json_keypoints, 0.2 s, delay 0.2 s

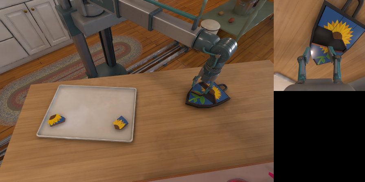R 876 120 56, 0 0 -100, 98 22 0, 54. Camera 1006 -381 627, -45 35 -82, 62 78 -1
{"arm": {"points": [876.0, 119.7, 176.1, 839.6, 111.3, 56.2, 911.8, 127.7, 56.0]}}

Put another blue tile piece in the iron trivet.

{"arm": {"points": [877.5, 121.5, 172.2, 845.4, 114.7, 52.3, 909.0, 127.9, 52.2]}}
